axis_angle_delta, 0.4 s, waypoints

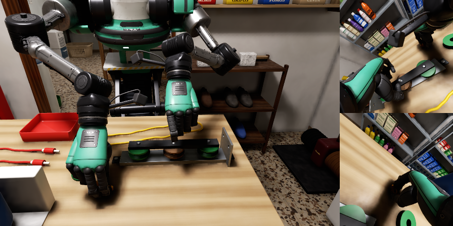R 673 -68 14, 0 0 -100, 100 -8 0, 10, tips 16 34 124, 24 61 125, 7 56 125, -10 43 56, -22 42 51. L 589 100 78, 0 0 -100, -100 8 0, 22, tips 16 -21 106, 17 -72 108, 6 -44 74, -10 -40 66, -22 -39 60. Base. Camera 1021 36 383, -87 11 -49, 13 99 0

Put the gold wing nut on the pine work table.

right position: 0.0 0.0 1.3; rotation: -0.32 -0.42 0.85 0.1; gripper: 1.7; thumb: 0.0 -0.5 0.0; index: 0.0 0.5 0.0; middle: 0.0 0.5 0.0; ring: 0.0 0.0 0.0; little: 0.0 0.0 0.0
left position: 0.2 0.3 -3.9; gripper: 2.2; thumb: 0.1 0.0 0.1; index: 0.0 0.0 0.0; middle: 0.0 0.0 0.0; ring: 0.0 0.0 0.0; little: 0.0 0.0 0.0
base: 0.0 0.0 0.0
